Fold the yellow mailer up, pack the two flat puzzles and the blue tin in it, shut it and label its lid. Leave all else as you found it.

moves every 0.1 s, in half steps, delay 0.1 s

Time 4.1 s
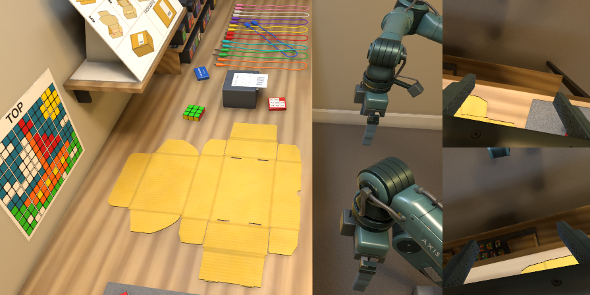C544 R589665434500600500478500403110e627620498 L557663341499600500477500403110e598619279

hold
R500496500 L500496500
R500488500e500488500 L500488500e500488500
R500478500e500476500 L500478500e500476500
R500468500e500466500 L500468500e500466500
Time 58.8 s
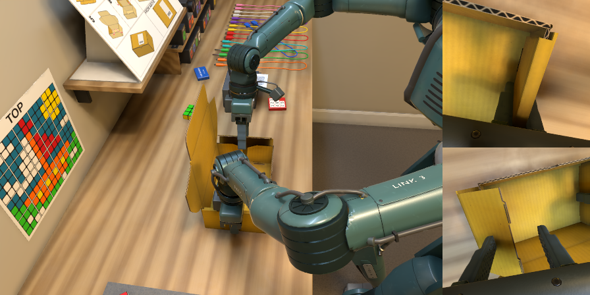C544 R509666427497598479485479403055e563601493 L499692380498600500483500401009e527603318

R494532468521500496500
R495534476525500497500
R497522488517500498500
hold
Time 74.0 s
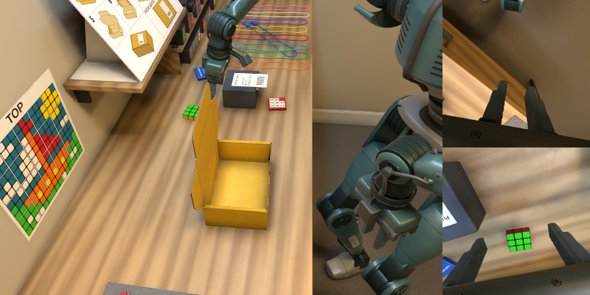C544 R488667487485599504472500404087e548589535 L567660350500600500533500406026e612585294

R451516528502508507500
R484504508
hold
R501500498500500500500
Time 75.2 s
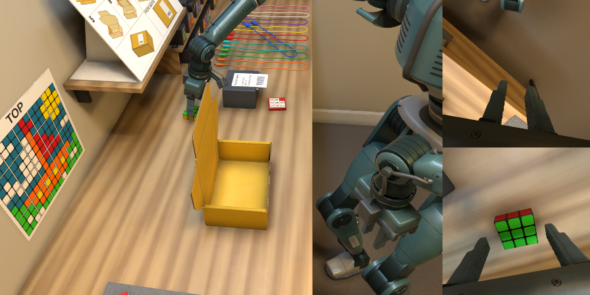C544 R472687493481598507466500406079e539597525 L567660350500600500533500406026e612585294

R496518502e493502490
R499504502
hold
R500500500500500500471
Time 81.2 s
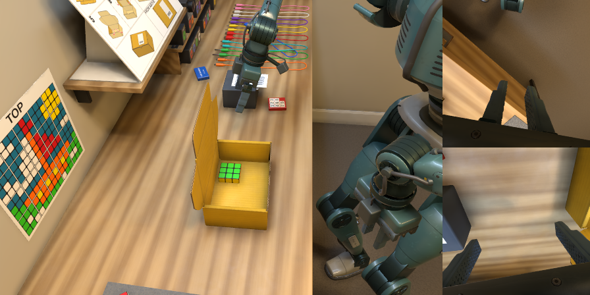C544 R507663474468595499499498400105e553589538 L567660350500600500533500406026e612585294

R478492601500494507500
R478494601501492508500
R478494601501492508500
R478494601501492508500
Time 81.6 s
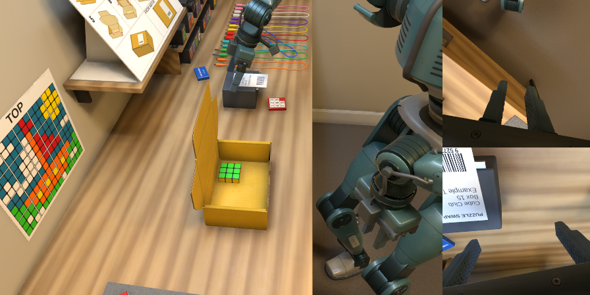C544 R502662497463593496505498400105e573590549 L567660350500600500533500406026e612585294

R479494600501490508500e559504512
R482498602501490508500e553506510
R482502602501492508500e545508507
R483506601500492507500
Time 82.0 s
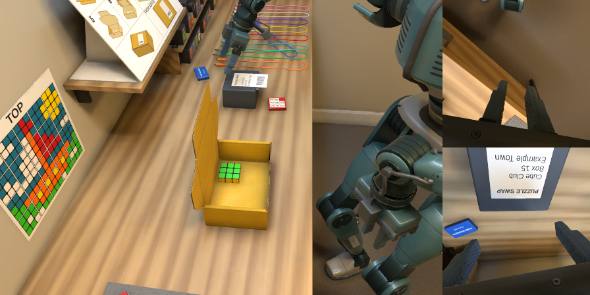C544 R498661520457590494512499401105e586590552 L567660350500600500533500406026e612585294

R483512601500492507500
R483518601501492508500
R483524598500490510500
R481528597500490510500e490512497
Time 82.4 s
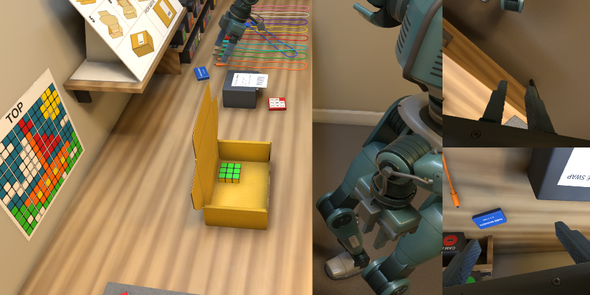C544 R494664542452587490518499402105e591591553 L567660350500600500533500406026e612585294

R483530588501492508500e480516497
R490520553
R495506516
R500498500502500501500
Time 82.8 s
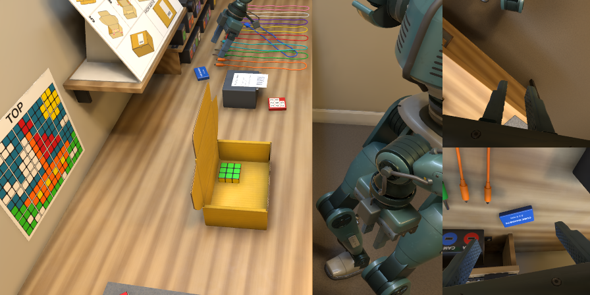C544 R491669557449585488522499403105e588593552 L567660350500600500533500406026e612585294

R501500498
hold
hold
hold
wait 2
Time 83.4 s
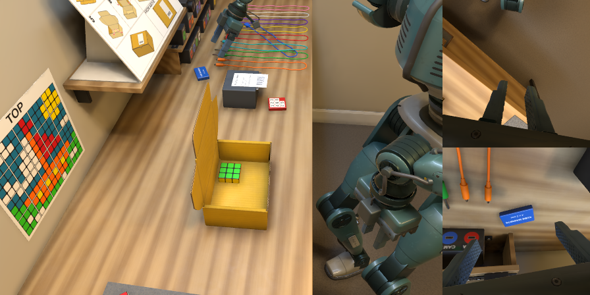C544 R491669557448585488522500403105e588593552 L567660350500600500533500406026e612585294

hold
R474536491500500500492
R447572484e400486479
R437580487e380486466
R447574490e393506456
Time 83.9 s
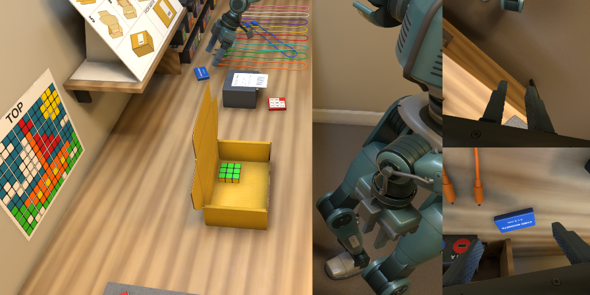C544 R484679555449585488523500403097e577592550 L567660350500600500533500406026e612585294

R462558494e425522463 Le498502499
R475542496e458526473
R490522497
R497506498
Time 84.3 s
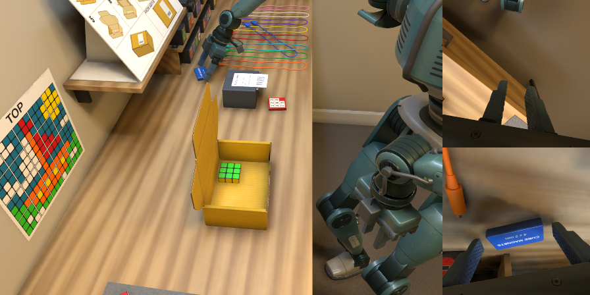C544 R476691553449585488523500403097e560595542 L567660350500600500533500406026e612585294

hold
R500498500500500500471
hold
hold
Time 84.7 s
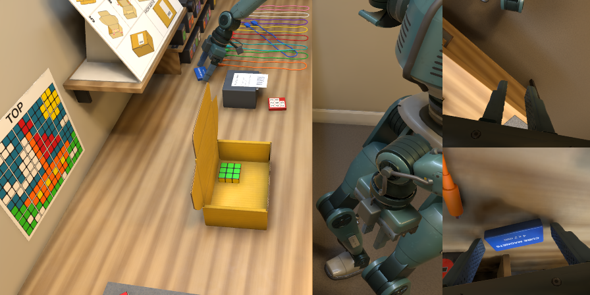C544 R476691553449585488523500403088e559596542 L567660350500600500533500406026e612585294

hold
hold
hold
R504494501
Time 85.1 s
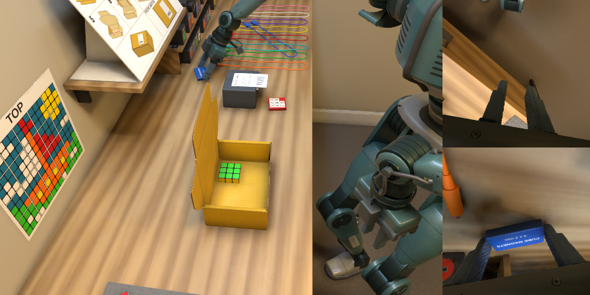C544 R476691553449585488523500403074e559595542 L567660350500600500533500406026e612585294

R524462505
R546426510
R557410511
R556412505
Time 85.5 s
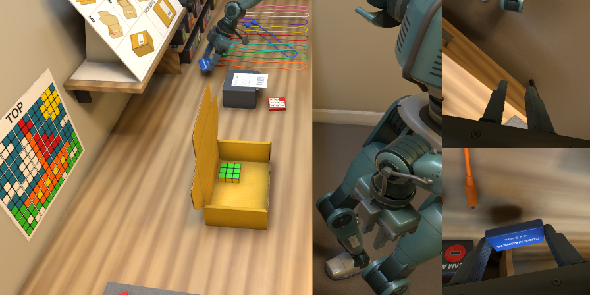C544 R483680555448585488522500403074e569591547 L567660350500600500533500406026e612585294

R548426476501498496500
R541442443502498491500e551472509 Le502500501
R533460417504498488500
R529476403504496485500
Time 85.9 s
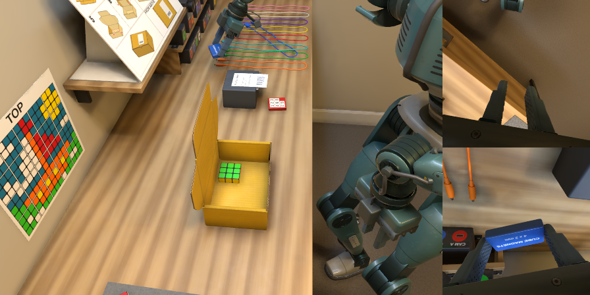C544 R492666549451586489523500403074e588587552 L567660350500600500533500406026e612585294

R527484399504496485500
R526488397503498487500
R526492397503498487500
R526494397503496487500
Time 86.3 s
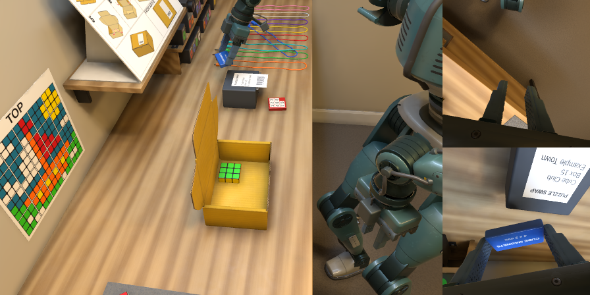C544 R499661527460591491525501403074e588584552 L567660350500600500533500406026e612585294

R527498395503496487500e463512492
R529500396503498487500e454518490
R528500398503498487500
R526500397503498487500
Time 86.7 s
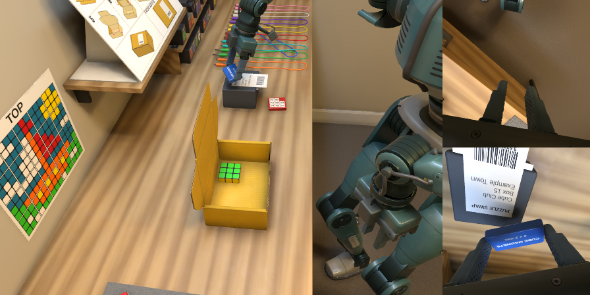C544 R506661501471595493527501404074e579586551 L567660350500600500533500406026e612586294

R526502397503498487500
R527502395503496487500
R528502398503496487500
R528500398503498487500e413516443
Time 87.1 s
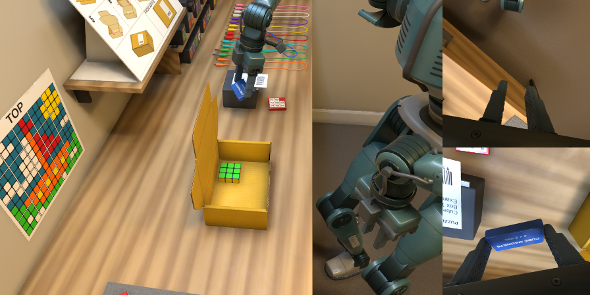C544 R511661481479598494529501404074e563591545 L567660350500600500533500406026e612585294

R528500398504498485500
R526498397504496488500
R529498396503496487500
R528498398503498487500
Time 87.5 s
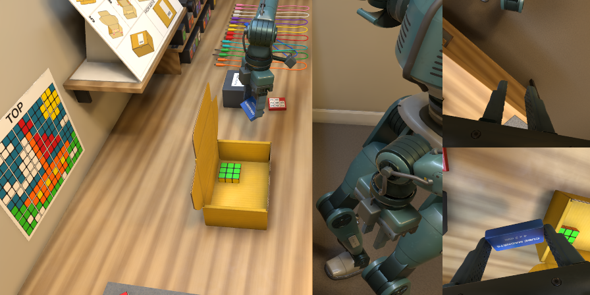C544 R518661455490600498532501405074e544595531 L567660350500600500533500406026e612585294

R526498397503498487500
R526500404503496487500
R517500442
R506498482
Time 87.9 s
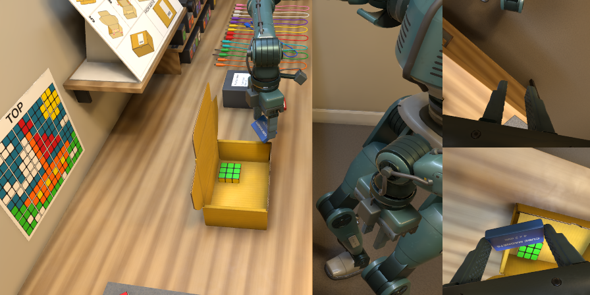C544 R524661434500600500534500406074e530599510 L567660349500600500533500406026e612585294

hold
R500500500
hold
B501503495
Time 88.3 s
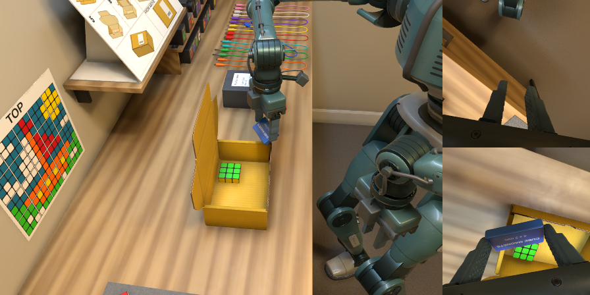C544 R524660433500600499534499406074e529599508 L567660350500600500533500406026e612585294

B502508487
B504514478
R500500500 B506519470
Re498490499 B508523463
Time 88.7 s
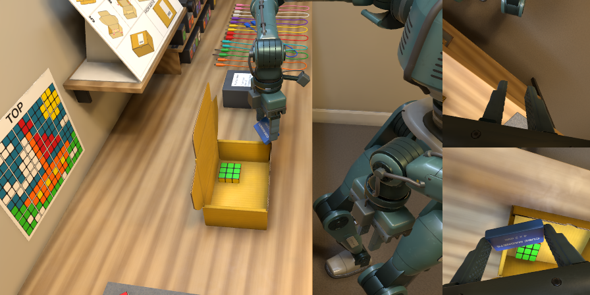C544 R524660434500600499530499405074e533599509 L564660349500600500530500405026e608585291

B509527456
B510530451
B510533448
B511534445
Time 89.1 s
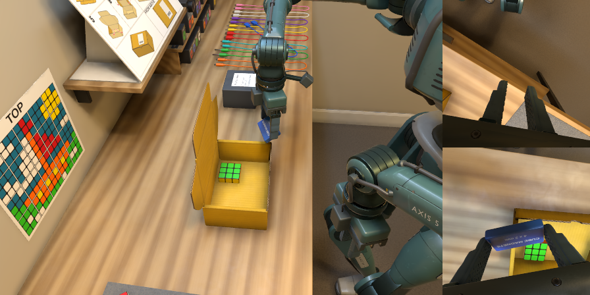C544 R527660435500600500515500401074e544598508 L553660345500600500515500401026e590585283

B512534444
B512534445
B511533447
B510530450
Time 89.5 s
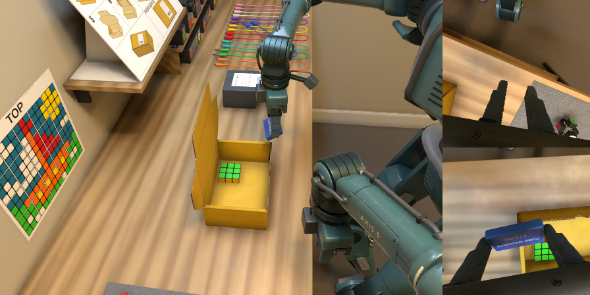C544 R529661437500600499498499400074e559598506 L539660343501600500498500400026e566585275

B509527455
B508524461
B506519468
B504514476
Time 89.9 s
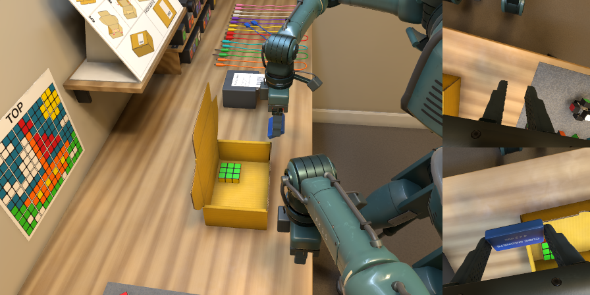C544 R532661438500600500485500401074e571598502 L529660344501600500484500401026e545585273

B503509485
hold
hold
hold
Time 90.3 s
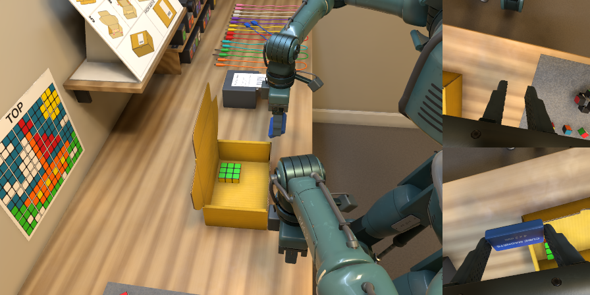C544 R532661438500600500481500402074e575598500 L526660344501600500480500402026e537585273

hold
hold
R479504459502498507500
R458510420502496514500
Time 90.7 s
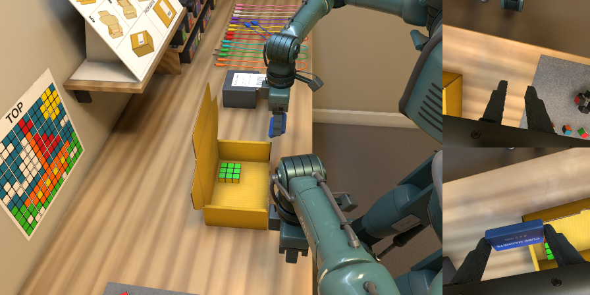C544 R532661437499600500481500402074e575598500 L527660344500600500481500402026e538585273

R449512406502496517500
R449510406502496517500
R452508408504496518500e437510421
R452508405504496518500e444506422
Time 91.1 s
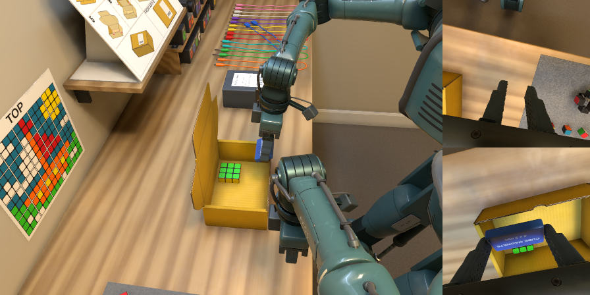C544 R521663416487599502485500401074e560602486 L526660344500600500481500402026e537585273

R452510405501496518500e450506417
R454508415502498517500
R472504448501498511500
hold
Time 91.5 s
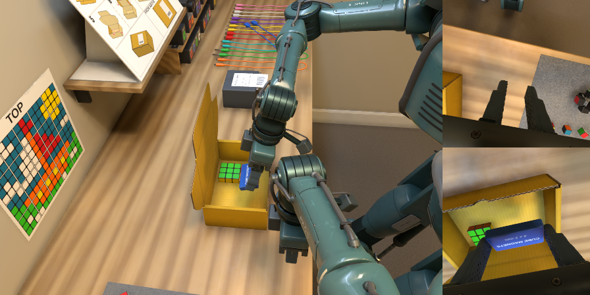C544 R512665398476597504486500401074e549603467 L526660344500600500481500402026e537585273

hold
hold
hold
hold
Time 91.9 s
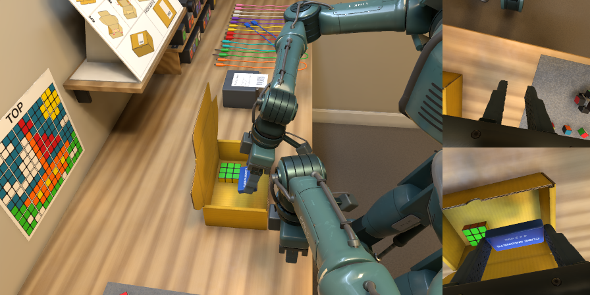C544 R511665396474596503487500401074e548604466 L526660344500600500481500402026e537585273

hold
R500500503
hold
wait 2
R490544507500502500500
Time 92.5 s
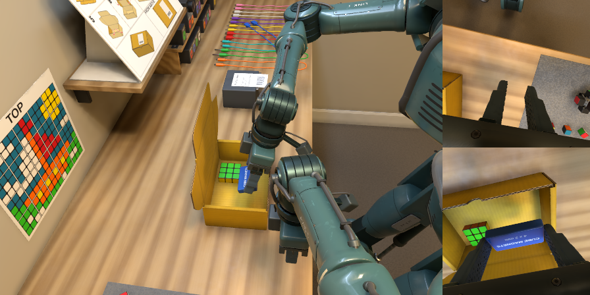C544 R511665397474596503487500401074e548604466 L526660344500600500481500402026e537585273

R482586514500504500500
R480598513
R482588507500502500509e507538485
R488568503500500500500e504526485
